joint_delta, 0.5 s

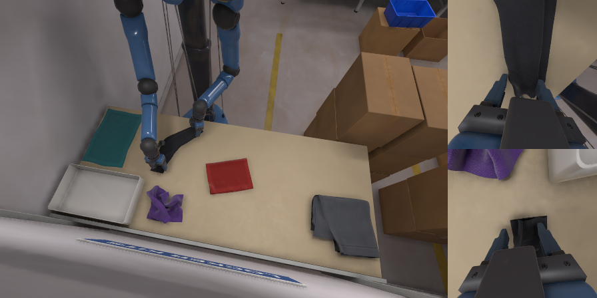R joints -16 30 56 -2 -78 16, 617 -69 30, 14 1 -99, 1 -100 -1, 62. L joints -22 -16 113 7 -86 -37, 340 80 30, 11 -18 -98, -86 -51 0, 62. Torso joints 745. Base. Camera 955 367 1186, -41 -7 -91, -18 98 0

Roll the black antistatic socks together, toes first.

R498477621500402499500 L514493585503421497500 B500500500
